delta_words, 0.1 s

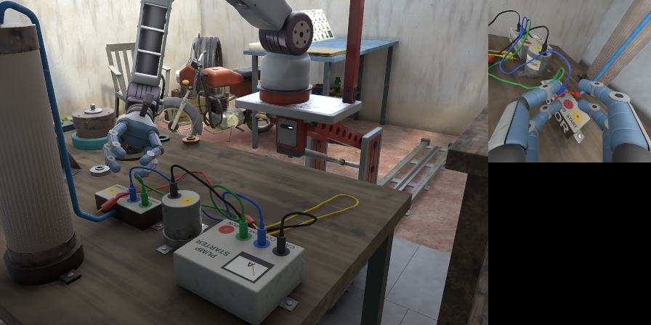R -225 304 755, 9 28 -96, -89 -42 -20, 26, tips 18 -21 146, 18 21 147, -18 21 146, -18 -21 146. Camera 395, 0 38 93, 100 1 0

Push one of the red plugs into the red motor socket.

R right 3 up 3 away 5 tipaway 3 ccw 7 tipleft 7 close 1t500500500i500499500m500499500r500501500
